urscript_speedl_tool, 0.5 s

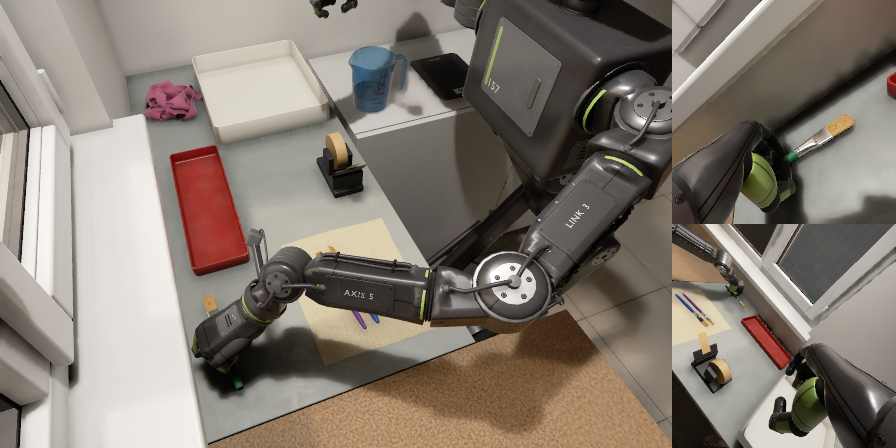R 0 440 906, -7 100 -5, -76 -9 -64, 20, tips 17 22 106, 17 72 108, 6 43 74, -10 40 66, -22 39 59. L -178 731 330, -7 100 -2, 91 7 41, 3, tips 17 -33 106, 18 -57 108, 7 -45 63, -10 -43 56, -22 -42 51. Base. Camera 743, 1 77 64, 100 -1 0

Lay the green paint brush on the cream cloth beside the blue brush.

speedl(in_tool([0.000, 0.000, 0.000, 0.00, 0.00, 0.00]), a=5) # right
rq_move(202) # right
set_thumb([0.000, 0.000, 0.000]) # right
set_index([0.000, 0.000, 0.000]) # right
set_middle([0.000, 0.000, 0.000]) # right
set_ring([0.000, 0.000, 0.000]) # right
set_little([0.000, 0.000, 0.000]) # right
speedl(in_tool([-0.001, 0.018, -0.028, 0.00, 0.00, 0.02]), a=5) # left
rq_move(255) # left
set_thumb([0.000, 0.000, 0.000]) # left
set_index([0.000, 0.000, 0.000]) # left
set_middle([0.000, 0.000, 0.000]) # left
set_ring([0.000, 0.000, 0.000]) # left
set_little([0.000, 0.000, 0.000]) # left
set_base([0.000, 0.000, 0.000])
